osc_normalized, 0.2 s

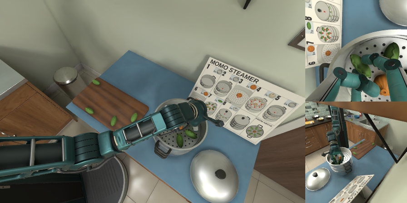R 711 -49 177, 37 3 -93, -93 -4 -37, 31, tips 0 30 107, 18 10 152, -18 10 152. Base. Camera 437 -174 739, 23 44 -87, 90 -44 1

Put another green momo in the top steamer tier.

[0.005, -0.003, -0.061, 0.000, 0.000, 0.000, 0.79, 0.000, 0.000, 0.000, 0.000, 0.000, 0.000, 0.000, 0.000, 0.000, 0.000, 0.000, 0.000]
